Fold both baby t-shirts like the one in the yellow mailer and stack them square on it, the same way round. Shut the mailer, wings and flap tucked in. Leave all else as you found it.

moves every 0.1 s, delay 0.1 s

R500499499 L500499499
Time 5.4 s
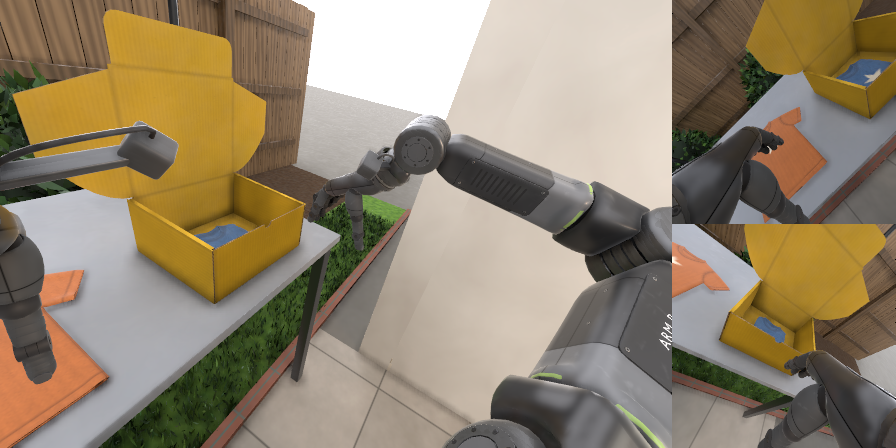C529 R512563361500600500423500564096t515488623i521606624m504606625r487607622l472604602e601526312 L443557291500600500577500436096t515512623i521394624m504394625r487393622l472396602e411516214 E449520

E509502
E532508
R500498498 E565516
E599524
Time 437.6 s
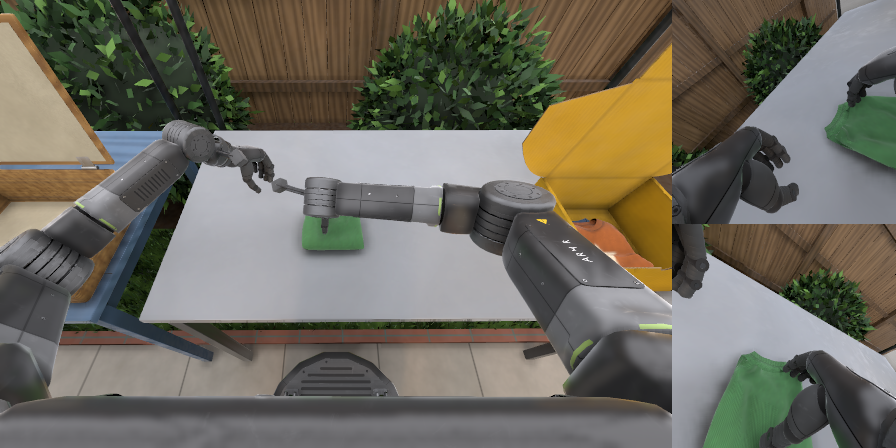C555 R498642358497600502534499594089t515495625i521599625m504599625r487599621l472598606e567582311 L452630375513599493450500413029t515475625i521431625m504431626r488431622l473429609e395586290 E500554

R501520499
R501512499
hold
R501499499
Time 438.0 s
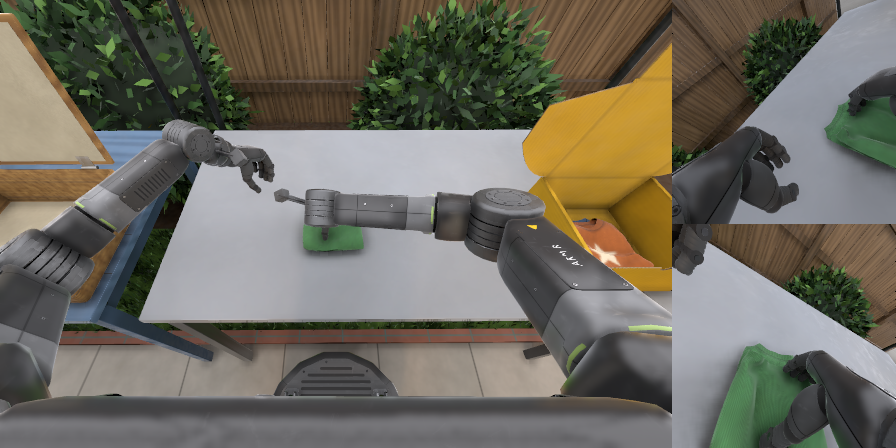C555 R498649357497600502534499594089t515495625i521599625m504599625r487599621l472598606e565584310 L452630375513599493450500413029t515475625i521431625m504431626r488431622l473429609e395586290 E500554

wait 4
L502498499
hold
hold
hold
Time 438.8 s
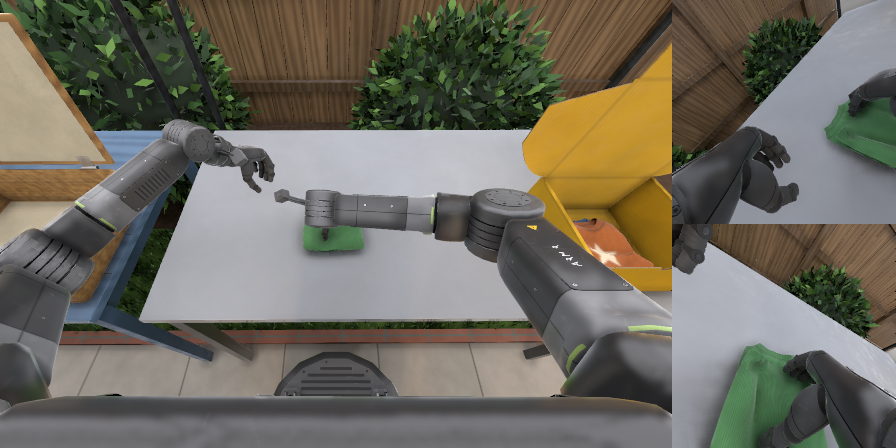C555 R498650357497600502534499594089t515495625i521599625m504599625r487599621l472598606e565585310 L452630375513599493450500413029t515475625i521431625m504431626r488431622l473429609e395586290 E500554

R501501499
R502503499500499500500
R504502497500494500500
R506500495500488500500
R507499494500485500500
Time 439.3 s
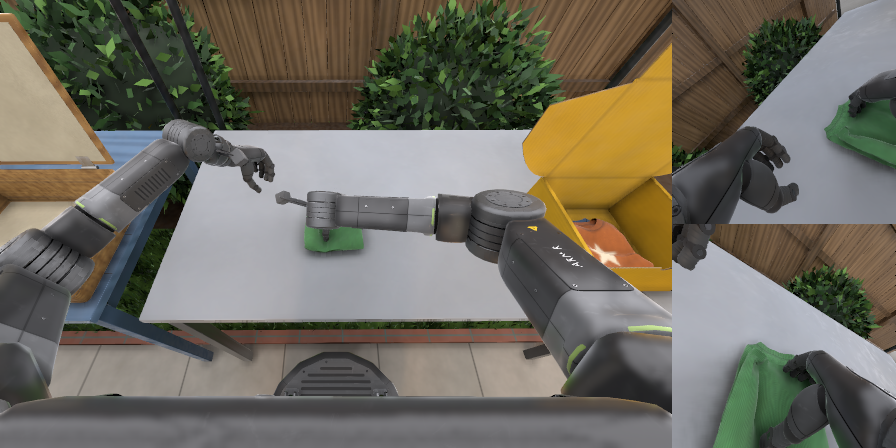C555 R498650357497600502531499595089t515495625i521599625m504599625r487599621l472598606e567585309 L452630375513599493450500413029t515475625i521431625m504431626r488431622l473429609e395586290 E500554

R507500494500484500500
R506500495500485501500t500501500
R506499495500485501500e519492499
R507499494500485500500e518490499
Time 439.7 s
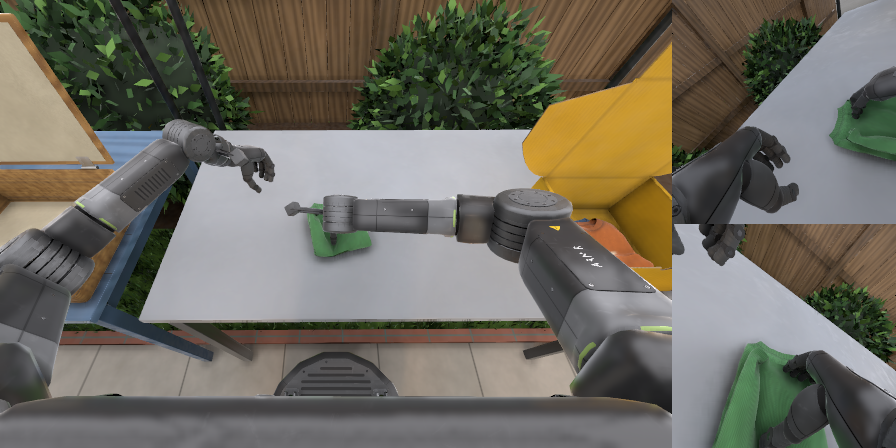C555 R501651355497600501509499600089t515495625i521599625m504599625r487599621l472598606e575583309 L452630375513599493450500413029t515475625i521431625m504431626r488431622l473429609e395586290 E500554

R508499494500485500500t500500499m500499500
R507499494500485500500
R507499494500485500500
R507499495500485501500t499499500
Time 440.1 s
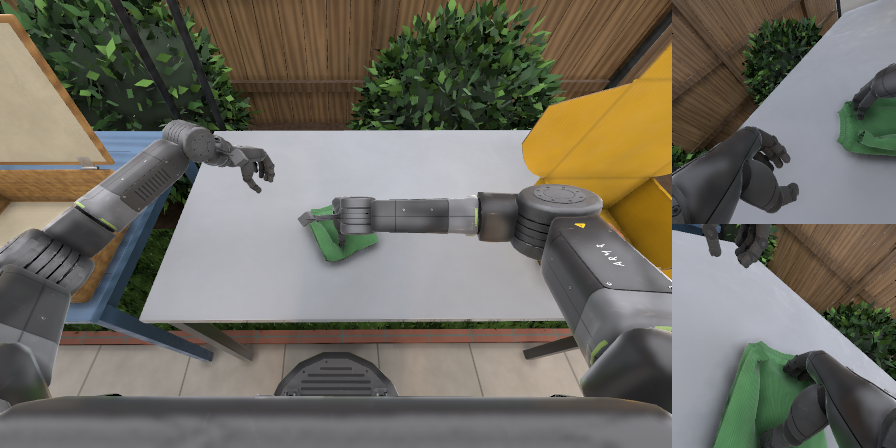C555 R503651353497600500487499599088t515496624i521599625m504599625r487599621l472598606e582580308 L452630375513599493450500413029t515475625i521431625m504431626r488431622l473429609e395586290 E500554

R507499495500484501500
R507499495500484500500t499499500
R507499495500486500500m501500500
R505499496500491500500e507492500
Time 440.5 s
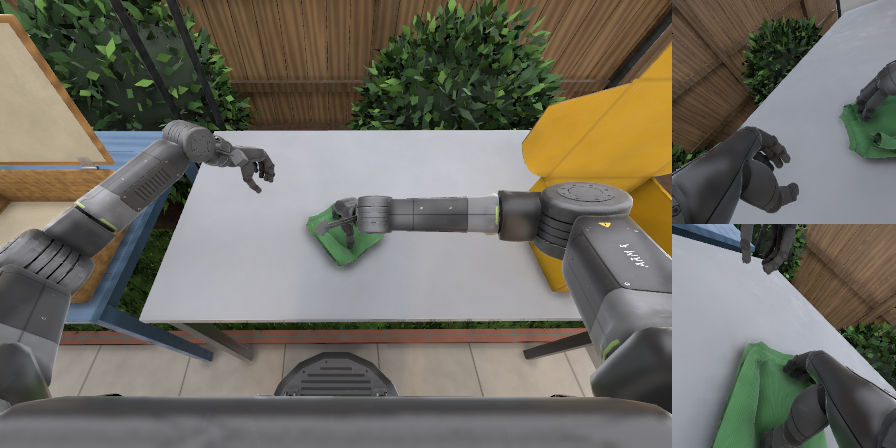C555 R506651351497600500464499593088t515495624i521599625m504598625r487599621l472598606e588577306 L452630375513599493450500413029t515475625i521431625m504431626r488431622l473429609e395586290 E500554

hold
hold
R500499500t500500501
hold
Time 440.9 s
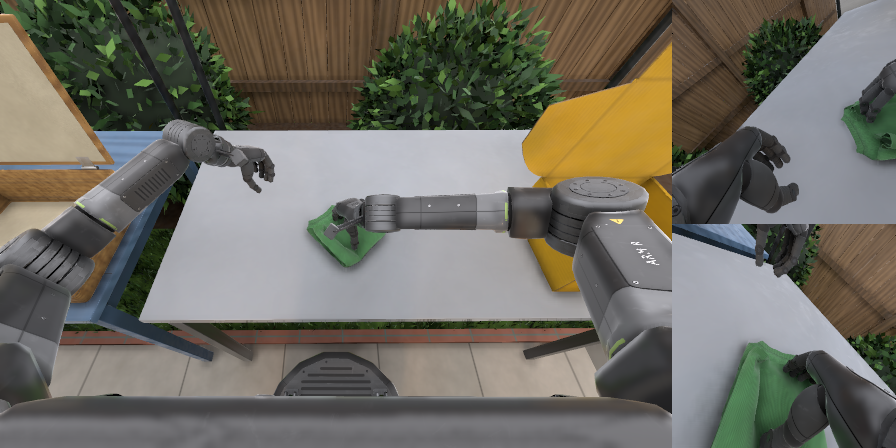C555 R507651350497600499457499590089t515495624i521599625m505599625r487599621l472598606e590575306 L452630375513599493450500413029t515475625i521431625m504431626r488431622l473429609e395586290 E500554

R501499499500499501500m499500500
R503499497500494501500
R506499495500488500500
R507499495500486500500
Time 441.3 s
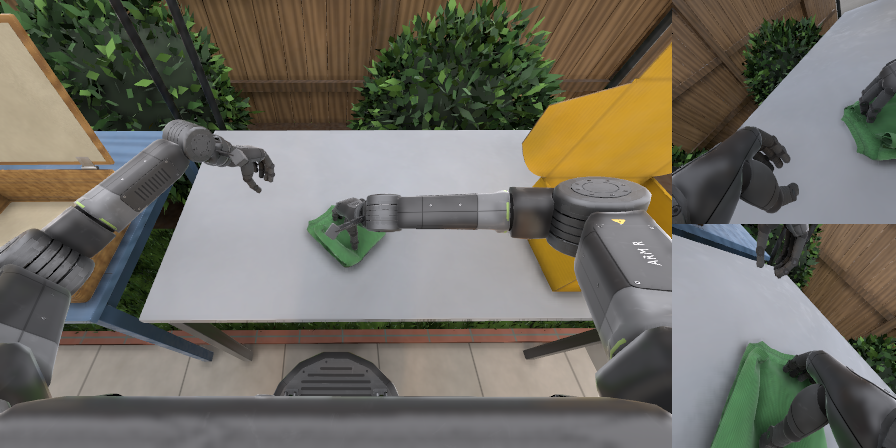C555 R507651350496600499456499590089t515495625i521599625m504599625r487599621l472598606e591574306 L452630375513599493450500413029t515475625i521431625m504431626r488431622l473429609e395586290 E500554

R507500495500485500500t500502500i500498500m500499500r500496500l500498501
R507500495500485500500t500506501i500496501m500497500r500494500l500496502
R507500494500484500500t500508501i500495501e504483503
R507499494500485500500t500506501r500496500e502480504
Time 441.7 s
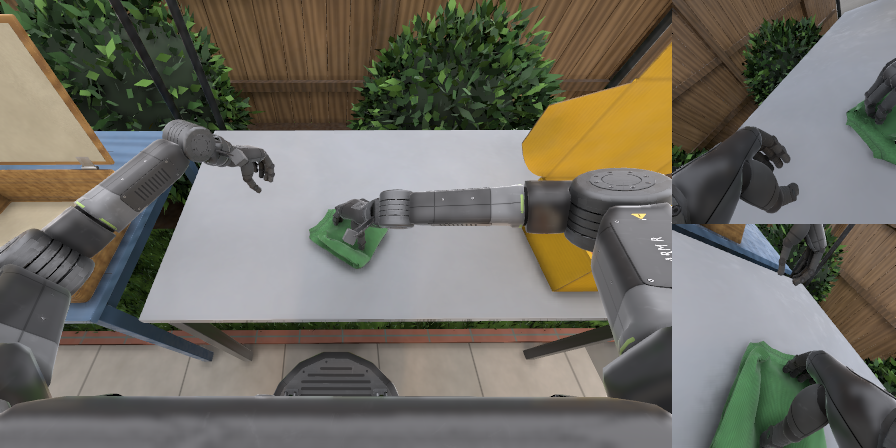C555 R510651348497600498436499577085t515497625i521597626m504598625r487596621l472596607e595570306 L452630375513599493450500413029t515475625i521431625m504431626r488431622l473429609e395586290 E500554

R507499495500485500500t499501500i500499500
R507499495500485500500t499498499l500499500
R507500494500485500500t499496499
R507499494500485500500t500496499i500501499r500499500l500499500e490473509
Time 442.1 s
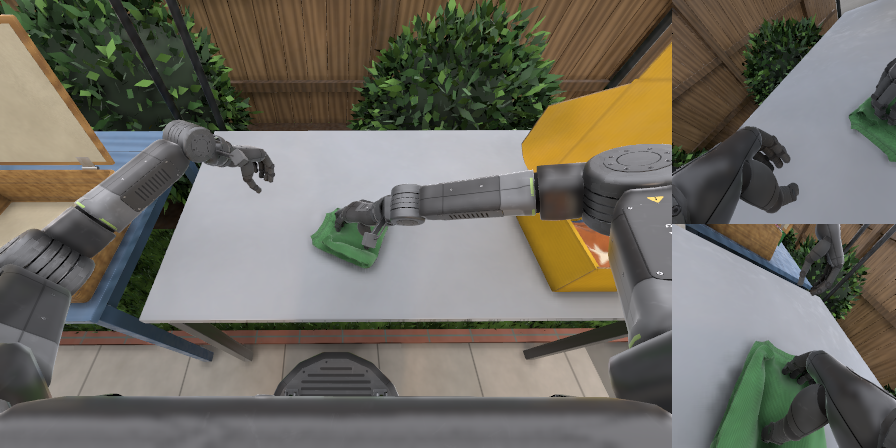C555 R512651346497600498420499561078t515502626i521594626m504596625r487592621l472593608e595561308 L452630375513599493450500413029t515475625i521431625m504431626r488431622l473429609e395586290 E500554

R506499494500485500500e487474509
R507499496500487500500r500498500l500499501e492485505
R505499497500488500500m500499500e505504497
R505500495500488500500
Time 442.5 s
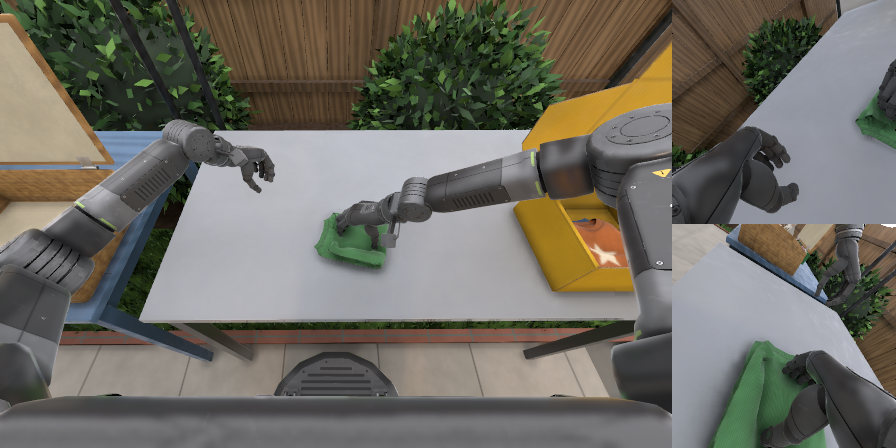C555 R515651344498600498410499543082t515498625i521595625m504596625r487591621l472593608e591552311 L452630375513599493450500413029t515475625i521431625m504431626r488431622l473429609e395586290 E500554

R507500494500486500500 L501499499
R508499494500485501500
R507499494500484501500
R507499494500484500500
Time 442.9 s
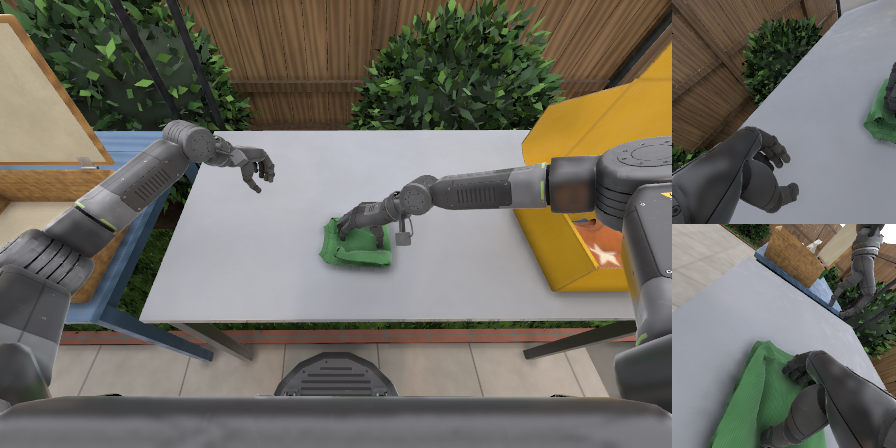C555 R517651343498600497403499525082t515498625i521595625m504595625r487590621l472592608e598561306 L452630375513599493450500413029t515475625i521431625m504431626r488431622l473429609e394586290 E500554

R506499494500484500500
R507499495500485500500
R507499495500485500500
R507499495500485500500
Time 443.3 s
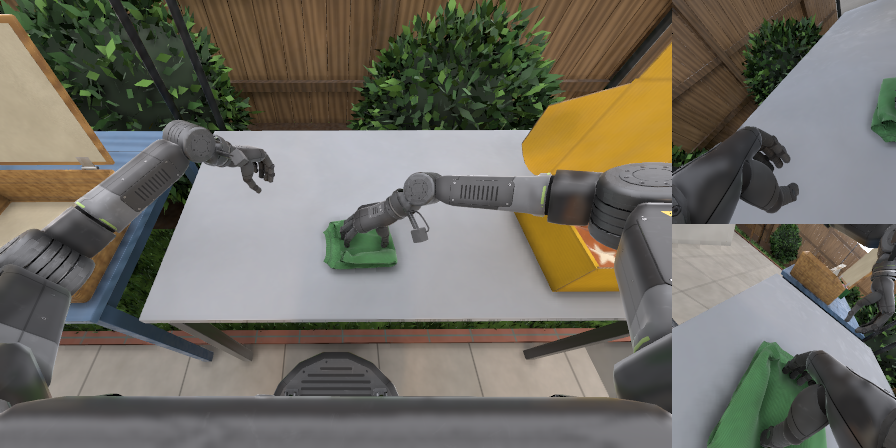C555 R520651341499600497400499502082t515498625i521595625m504595625r487590621l472592608e600567304 L452630375513599493450500413029t515475625i521431625m504431626r488431622l473429609e395586290 E500554

R506500495500485500500e496503502
R506500495500484500500
R507499496500484500500
R507499495500485500500
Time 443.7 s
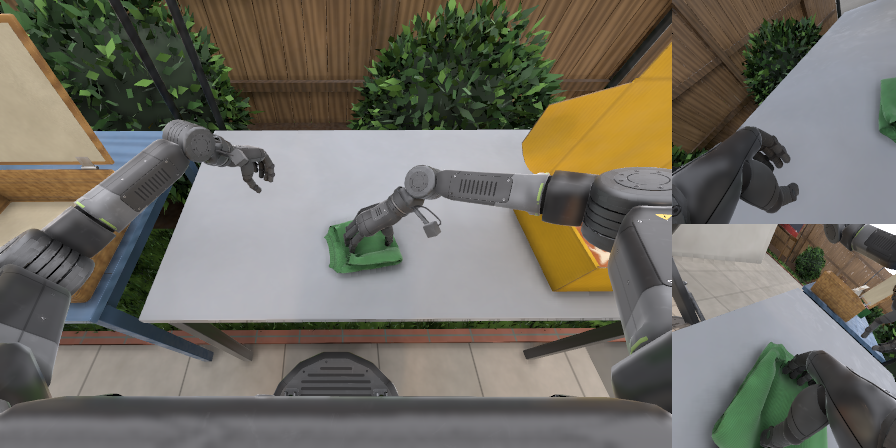C555 R522651339499600497402499482082t515498625i521595625m504595625r487590621l472592608e598568304 L452630375513599493450500413029t515475625i521431625m504431626r488431622l473429609e394586290 E500554

R507499495500485500500
R507499495500485500500
R506499495500485500500
R506499495500485499500
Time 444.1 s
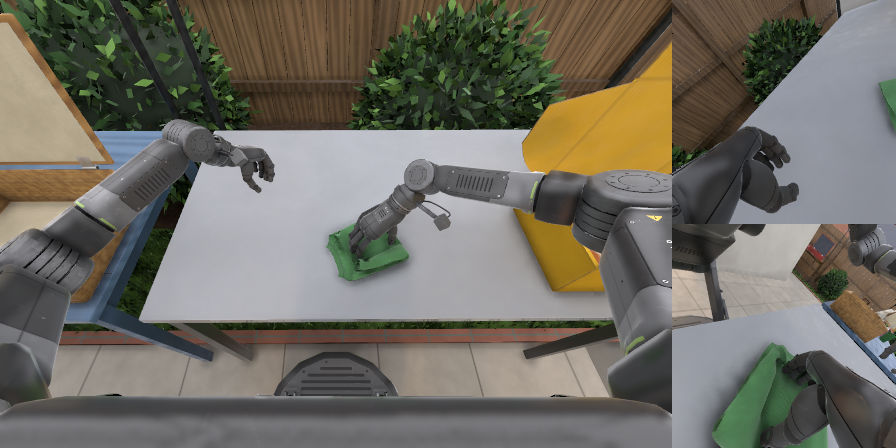C555 R526651337500600497409498458082t515498625i521595625m504595625r487590621l472592608e597570304 L452630375513599493450500413029t515475625i521431625m504431626r488431622l473429609e394586290 E500554

R507500495500485499500e492498505
R507499495500485500500e492498505
R507499495500485500500e493499504
R506499495500485500500e492500504
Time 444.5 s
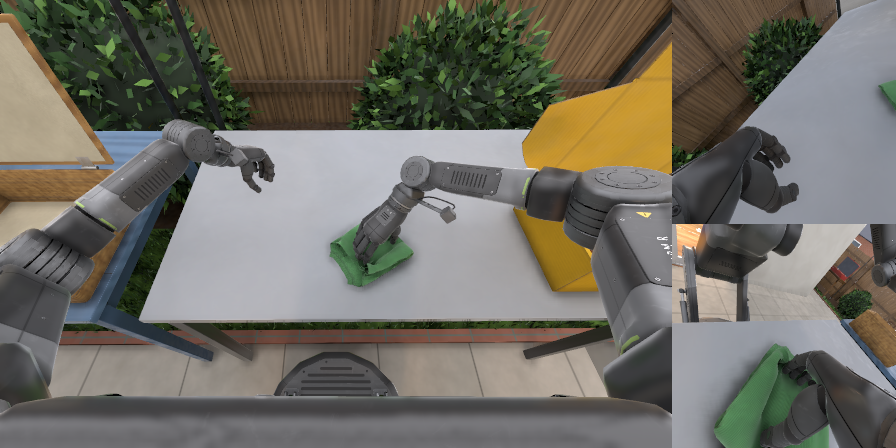C555 R529651335501600497421499439082t515498625i521595625m504595625r487590621l472592608e594570306 L452630375513599493450500413029t515475625i521431625m504431626r488431622l473429609e394586290 E500554

R507500496500484500500e492500504
R507499496500485500500
R507499495500485499500
R506499495500485499500
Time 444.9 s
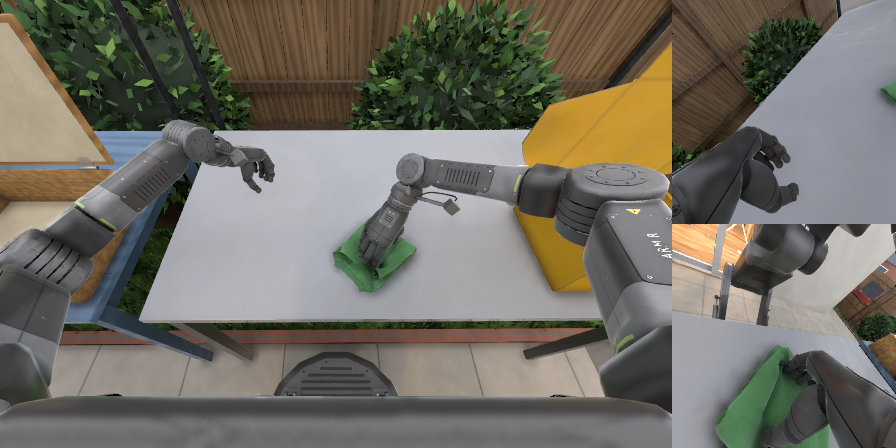C555 R531651334501600497434499425082t515498625i521595625m504595625r487590621l472592608e591570308 L452630375513599493450500413029t515475625i521431625m504431626r488431622l473429609e394586290 E500554

R506500495500485500500
R507500495500485500500
R507499494500484500500
R506499496500487500500
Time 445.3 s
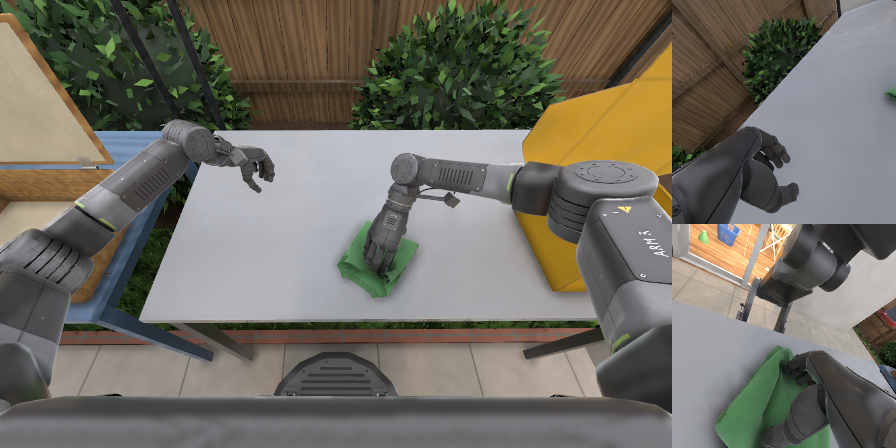C555 R534651332502600498455499411082t515498625i521595625m504595625r487590621l472592608e589570309 L452630375513599493450500413029t515475625i521431625m504431626r488431622l473429609e394586290 E500554

R503499497500493500500
hold
hold
hold
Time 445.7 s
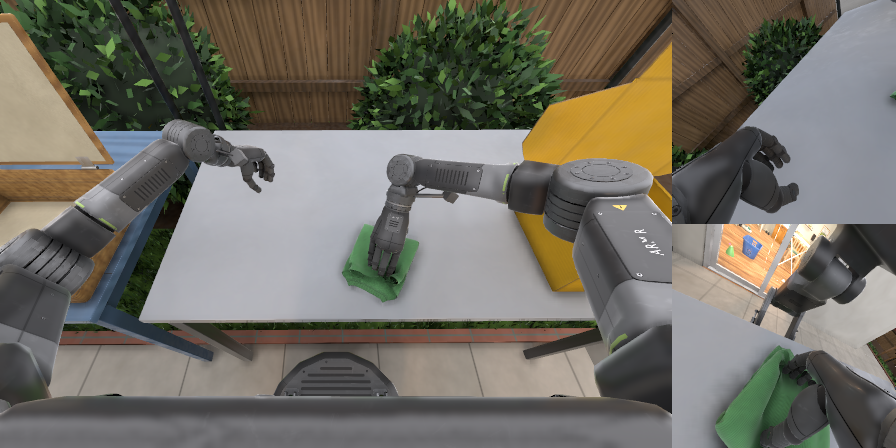C555 R535651331503600498466499406082t515498625i521595625m504595625r487590621l472592608e588570309 L452630375513599493450500413029t515475625i521431625m504431626r488431622l473429609e394586290 E500554

R500501499e497498502
R500503499
R502502500500496500500
R503501500500491500500
R504500501500489500500r500499500l500499500
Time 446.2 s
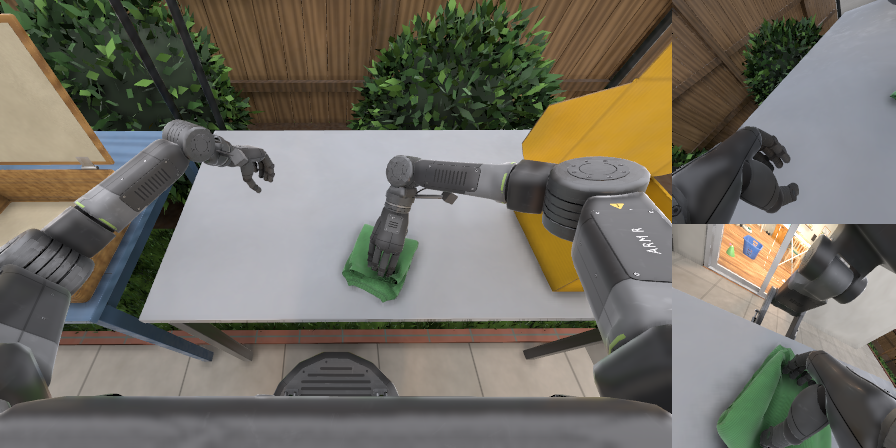C555 R535651331503600498468499405082t515498625i521595625m504595625r487590621l472592608e587569310 L452630375513599493450500413029t515475625i521431625m504431626r488431622l473429609e394586290 E500554

R504500501500489500500
R504500501500489500500
R504500500501489500500
R503500500501489499500
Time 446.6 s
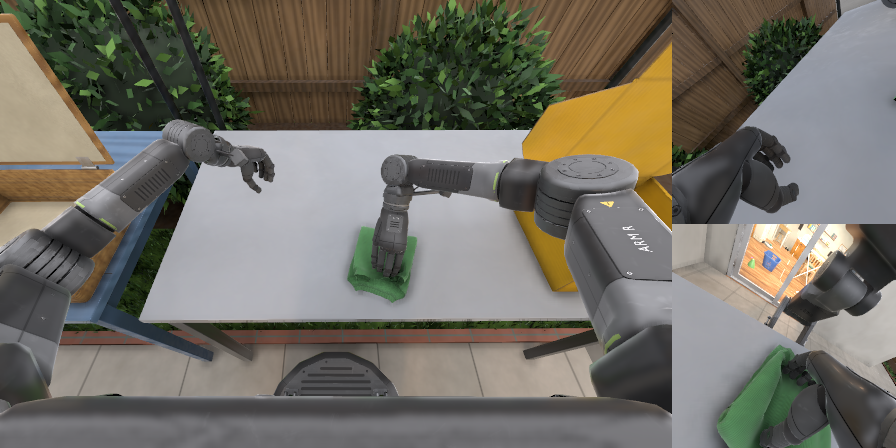C555 R537651332503600498481498402082t516498625i521595625m503595625r487589621l472590608e584569311 L452630375513599493450500413029t515475625i521431625m504431626r488431622l473429609e395586290 E500554

R503500500500488499500
R504500501500488500500
R504500501500489500500
hold
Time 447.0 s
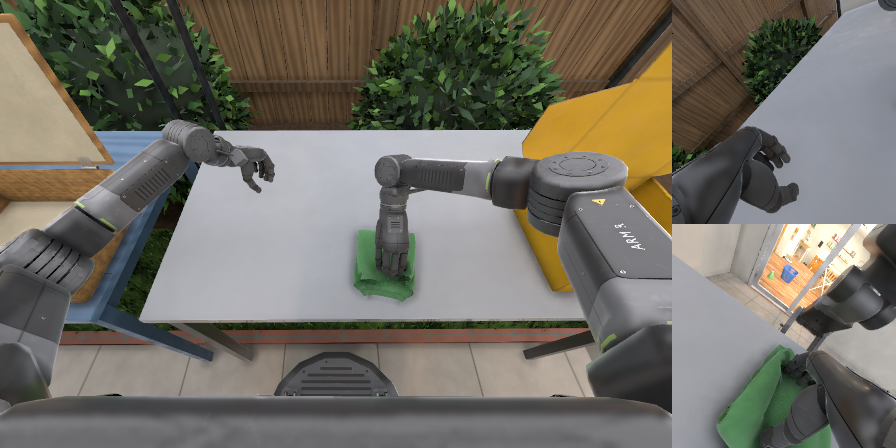C555 R538651332503600499499499400082t516498625i521595625m503595625r487589621l472591608e582569312 L452630375513599493450500413029t515475625i521431625m504431626r488431622l473429609e395586290 E500554

hold
R502500499500499500500
Re498497501
hold
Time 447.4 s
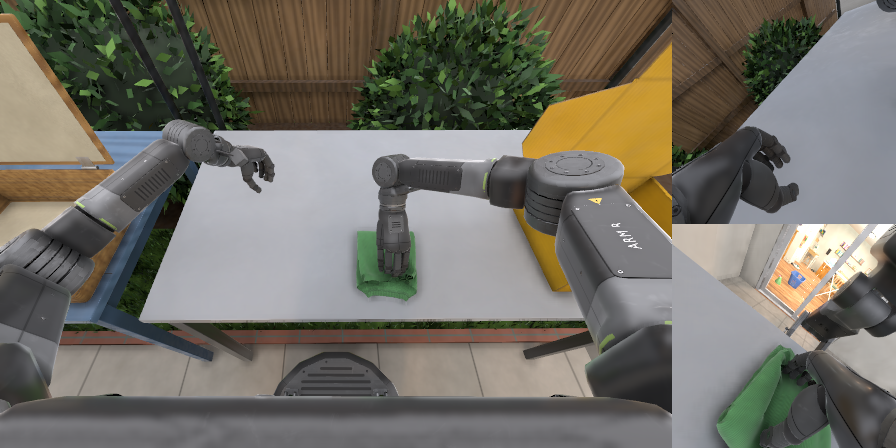C555 R538651333503600499505499400082t516498625i521595625m503595625r487589621l472591608e581569312 L452630375513599493450500413029t515475625i521431625m504431626r488431622l473429609e395586290 E500554

hold
R501501499
hold
R501500499500499500500
R501500499501497500500
